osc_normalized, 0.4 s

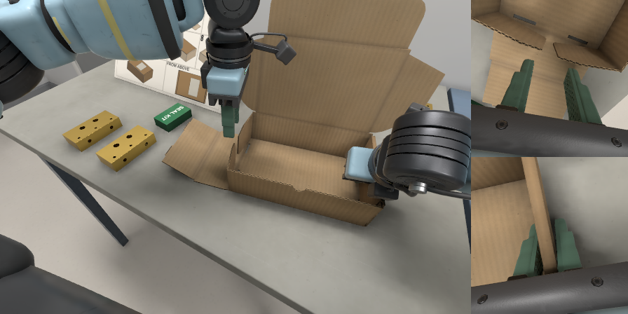R 550 -128 25, 53 -6 -85, 1 -100 8, 14. L 532 144 104, -2 -1 -100, -99 -15 2, 35. Base. Head 19 47. Camera 208 25 379, 65 22 -73, 32 -95 0

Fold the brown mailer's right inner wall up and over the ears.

[0.000, 0.000, -0.016, 0.000, 0.006, -0.001, 0.45, 0.003, 0.381, -0.035, -0.092, 0.093, 0.836, 0.48, 0.000, 0.000, 0.000, 0.000, 0.000]
